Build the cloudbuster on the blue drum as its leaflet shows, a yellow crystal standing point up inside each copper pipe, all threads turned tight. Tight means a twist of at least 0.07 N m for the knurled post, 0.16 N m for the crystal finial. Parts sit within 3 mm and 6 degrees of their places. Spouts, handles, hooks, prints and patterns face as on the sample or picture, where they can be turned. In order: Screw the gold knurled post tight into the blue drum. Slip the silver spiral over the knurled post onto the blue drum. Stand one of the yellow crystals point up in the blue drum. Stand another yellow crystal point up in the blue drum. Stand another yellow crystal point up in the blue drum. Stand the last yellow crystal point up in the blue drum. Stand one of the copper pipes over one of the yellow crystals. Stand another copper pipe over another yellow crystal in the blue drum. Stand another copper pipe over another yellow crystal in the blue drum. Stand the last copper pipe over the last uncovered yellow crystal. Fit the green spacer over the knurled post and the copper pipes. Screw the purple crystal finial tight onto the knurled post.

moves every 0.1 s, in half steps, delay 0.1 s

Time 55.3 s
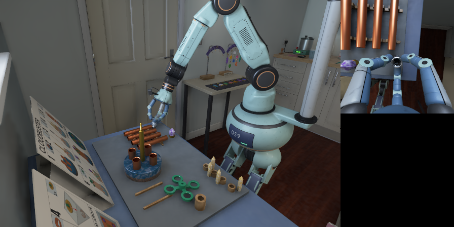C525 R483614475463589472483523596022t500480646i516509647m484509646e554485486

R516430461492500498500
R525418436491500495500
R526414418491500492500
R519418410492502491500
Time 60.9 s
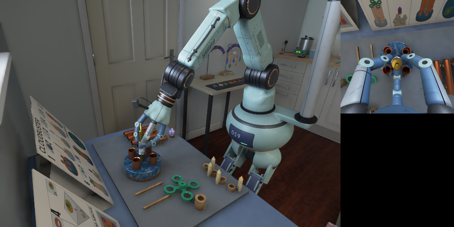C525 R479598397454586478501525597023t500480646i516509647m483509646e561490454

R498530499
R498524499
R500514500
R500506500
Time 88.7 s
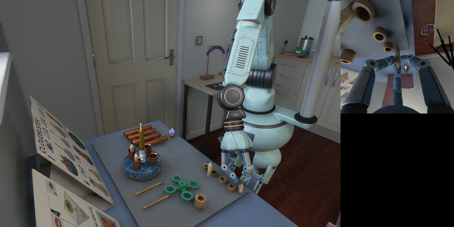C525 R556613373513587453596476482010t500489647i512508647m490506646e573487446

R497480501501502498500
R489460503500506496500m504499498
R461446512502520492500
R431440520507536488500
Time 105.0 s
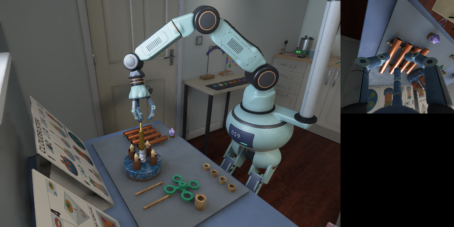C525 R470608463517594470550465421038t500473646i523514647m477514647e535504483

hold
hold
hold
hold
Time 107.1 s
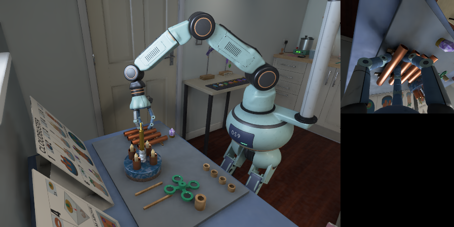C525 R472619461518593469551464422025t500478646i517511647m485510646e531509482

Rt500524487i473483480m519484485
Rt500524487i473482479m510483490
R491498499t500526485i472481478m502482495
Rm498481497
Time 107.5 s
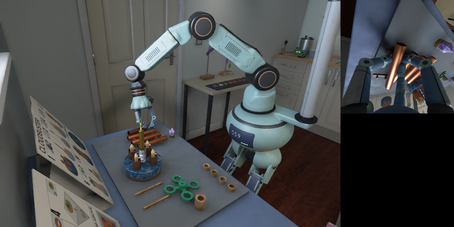C525 R473619461519593469551464422016t500481645i514509645m502511638e531509482

Rt501526485i474481478m498480497
R493486500500498500500t501524487i475481479m498479497
R494466499t501524487m497479497
R488450484506484506500t501525486i478482481m497479496
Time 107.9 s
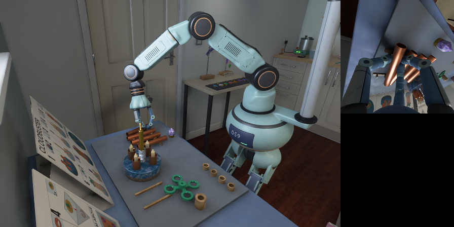C525 R471617461519593469552464422013t500479646i511508644m500509639e531509482

R477448459517460510500t501527485i481483483m498480496
R466448434527440513500t501528484i484484485
R460454422534430517500
R457454413540426518500t501529483i487483486m502481494
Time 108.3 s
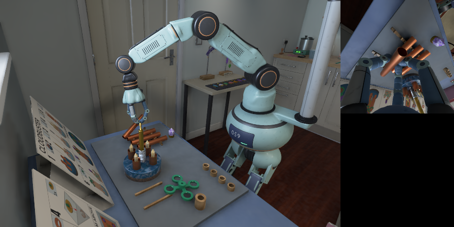C525 R466606451518598489577479440011t500477647i506507642m494506642e533508474

R460454408546428520500t501529484i489483488
R465454404550432522500t501529483
R473450399553436524500t501530483i491483489m502481494
R482450398560440525500
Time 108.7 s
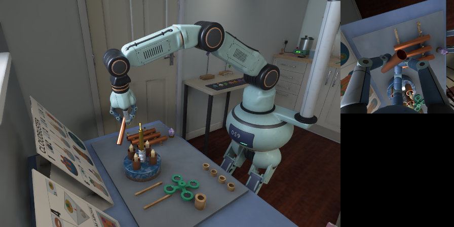C525 R457596433499596529599506486011t500477647i505506641m493506642e534517455

R493448395564446525500
R510448395567452527500i493482490
R529450397571458529500
R549452402572464527500
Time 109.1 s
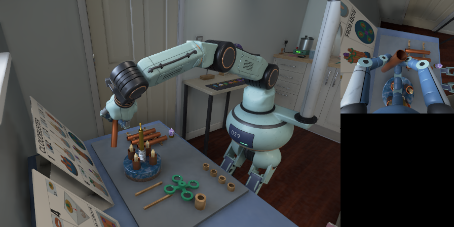C525 R456583411464569563593520532011t500477647i505506641m493506643e541531433

R567456407573470526500t501531482i494481490m501482494
R577462417573474521500
R584472430571476517500t501531482i495480491m501482495
R569490452556482511500
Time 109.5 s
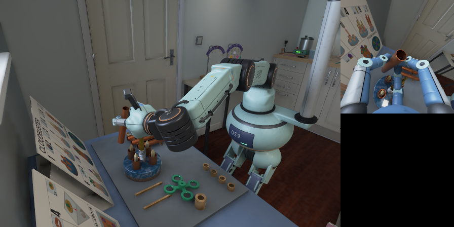C525 R470572392440523576579510560011t500477647i506506641m493506642e554543417

R536514477529490505500
R509524496
Rt501531481i496481491m501482494
hold
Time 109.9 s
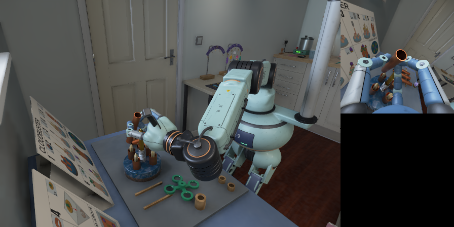C525 R477573387434505575575500567011t500477647i506506642m493506643e560543412

hold
R500502500
hold
hold
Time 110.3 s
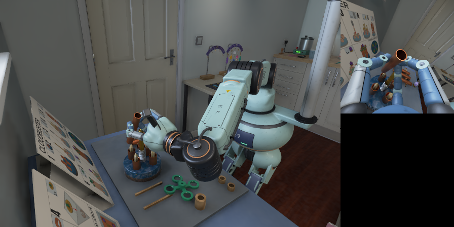C525 R477574387434506575575500566011t500477647i506506642m493506642e560544412

Ri497481492
hold
R497500501501500487500
R493498500502500464500
R494496499501500462500
R497498498500500479500
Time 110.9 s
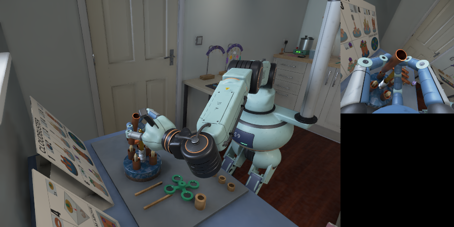C525 R476574387435513575574490566011t500477647i506506642m493506642e559543413

R498500499
hold
Ri497482493m502481494
hold
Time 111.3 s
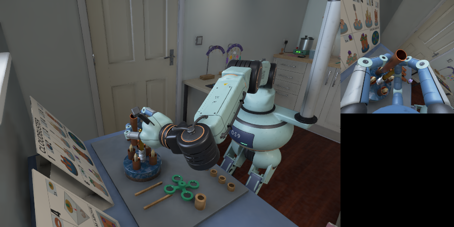C525 R476574387437519575573484566011t500477647i506506642m493506642e559543413

hold
R500500500496500495500
R500504500489500487500
R499506502488500484500
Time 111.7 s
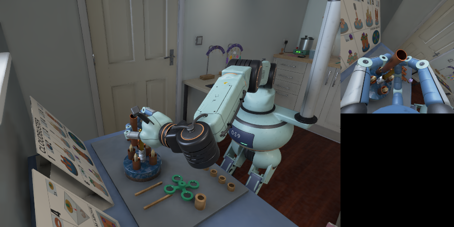C525 R476574387437522575573483566011t500477647i506506642m493506643e559542413

R499510502
R500512500
R501512498
R500510500
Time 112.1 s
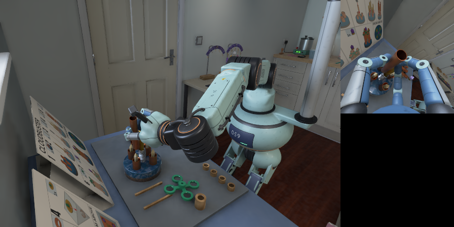C525 R476576387439529574572482567011t500477647i506506642m493506643e558541414

R500510500
R500510500
R500512500
R500512500
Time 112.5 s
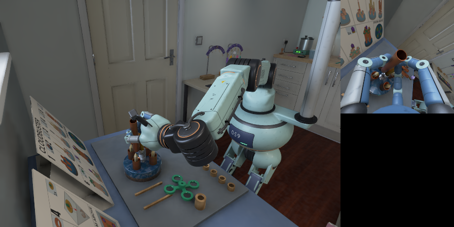C525 R476579387439529574572482567011t500477647i506506642m493506643e558542414

R500510500
R500510500
R500500500
hold
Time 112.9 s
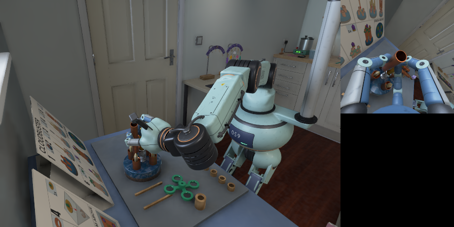C525 R476581387439528574572482567011t500477647i507506643m493506643e558543413

Ri497482493m503481493
hold
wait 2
R499492502
R499488502
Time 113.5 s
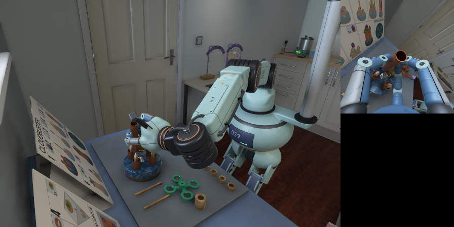C525 R476580387439529574572482567012t500477646i507506643m493506643e558543414

R499492502
R500498500500498500500
hold
hold
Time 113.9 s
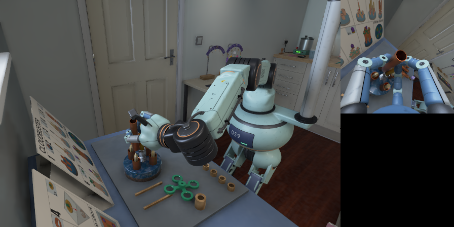C525 R475578387438529573571482567012t500477646i507506643m493506643e558541414

hold
R500496500497500498500
R502492501491500495500
R501490503489500496500
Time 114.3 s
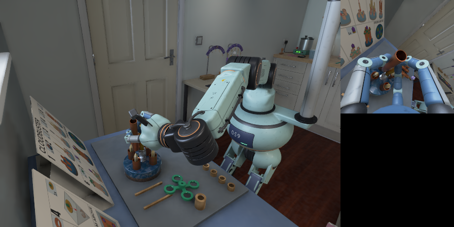C525 R475578387438530573571482568012t500477646i507506643m493506643e558540414

R501492503489500496500
R500498500493500496500
R498506499
R500510500
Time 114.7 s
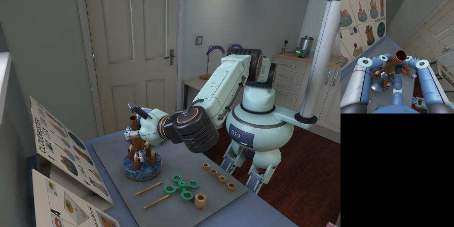C525 R476577388439537570571485569012t500477646i507506643m493506643e559535416

R500512500
R500510500
R500512500
R500512500
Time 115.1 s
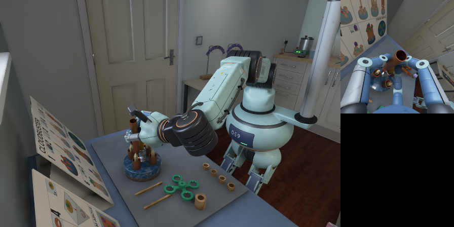C525 R476579387439537570571485569012t500477646i507506643m493506643e558536416

R500512500
R500510500
R500510500
R500510500
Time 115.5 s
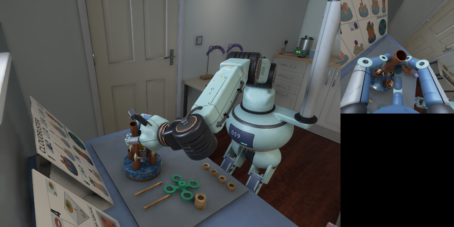C525 R476582387439537570571484569012t500477646i507506643m493506643e558537415

R500512500
R500500500
hold
hold
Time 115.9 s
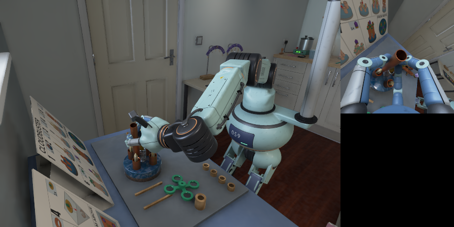C525 R476582387439537570571485569011t500477647i508505643m494506642e558538415

hold
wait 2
R500498500
R500490500
R500482500
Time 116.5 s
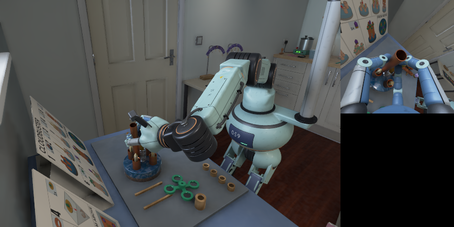C525 R476582387439537570571485569011t500477647i508505643m494506642e558538415

R500476500498502499500
R499472502
R501476503
R502480501
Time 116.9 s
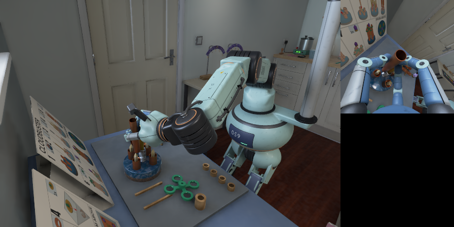C525 R475577387440538570571485569011t500477646i508505643m494506642e558536416

R500488500
hold
hold
hold
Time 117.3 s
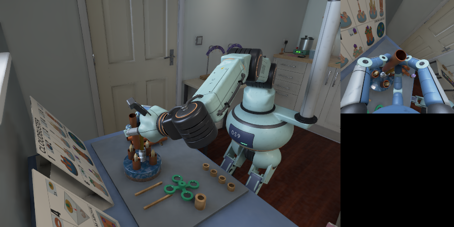C525 R475575388440538571571485569011t500477647i508505643m494506642e558534416

hold
R500496500486500501500
R501494503469500501500
R501490505465500501500
R501492505469500501500
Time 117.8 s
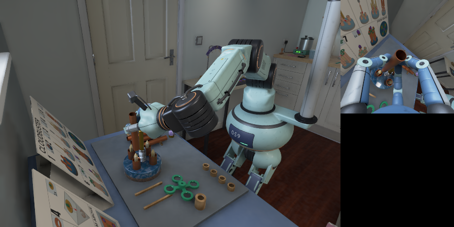C525 R476574388440547565571495570011t500477646i508505643m494506642e559528418

R501496503481500501500
hold
R498500499498500499500
hold
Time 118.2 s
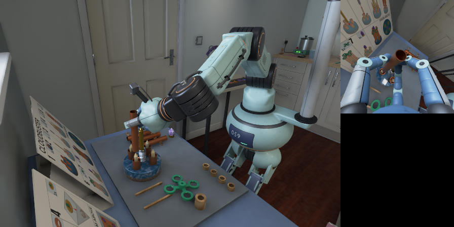C525 R476574388439554559571503570011t500477646i508505643m494506642e560520422

R500500500
hold
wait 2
R500504500i496482492m501481494
R500508500498500499500
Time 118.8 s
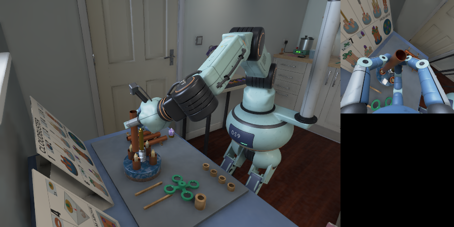C525 R476574388440554559571503570011t500477646i508505643m494506642e560520422

R501512498
R500512500
R500512500
R500510500
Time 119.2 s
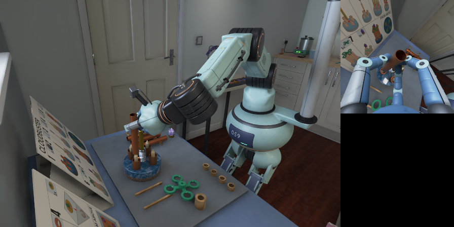C525 R476576388440555558571504570011t500477647i508505643m494506643e559520422

R500510500
R500510500
R500510500
R500510500
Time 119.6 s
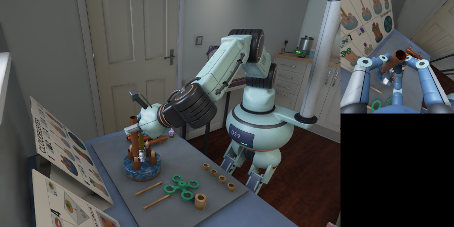C525 R476579388440555558571504570011t500477646i508505643m494506643e559521422

R500510500
R500512500
R500512500
R500512500
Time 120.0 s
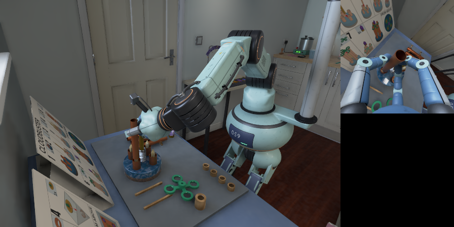C525 R476581388440555558571504570011t500477647i508505643m494506643e559522422

R500510500
R500510500
R500510500
R500510500
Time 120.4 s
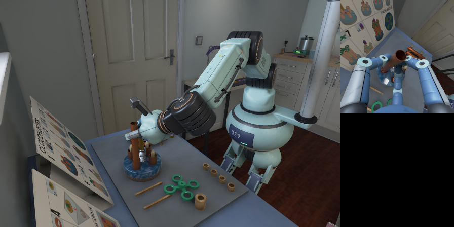C525 R476583388440555558571504570011t500477647i508505643m494506643e559523421

R500510500
R500510500
R500512500
R501512498
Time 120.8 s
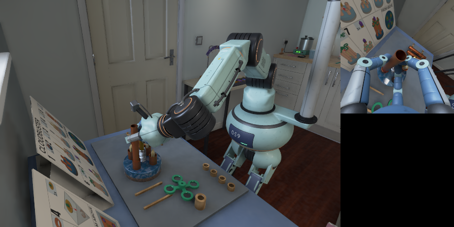C525 R476586388440555558571504570011t500477647i508505643m494506643e558524421

R501510498
R500510500
R500512500
R500510500
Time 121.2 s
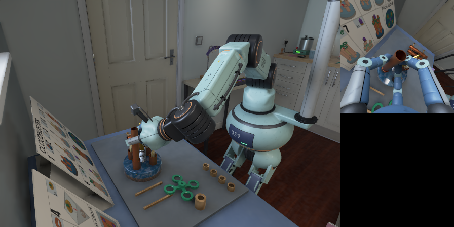C525 R476588388440555558571504570011t500477646i508505643m494506643e558525420

R500506500
R500500500
hold
hold
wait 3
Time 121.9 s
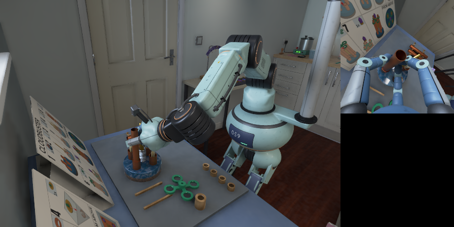C525 R476588388440555558571504570012t500477647i508505643m494506643e558525420

Rt500522489i495490495m502489496
Rt500505498i499497499m500497499
Rt500498500i501501500m499501500
Rt500496500i504501500m497501500
Rt500494500i509504501m491504502
Rt500494500i514507502m484506503
Rt500497500i512506503m485506504
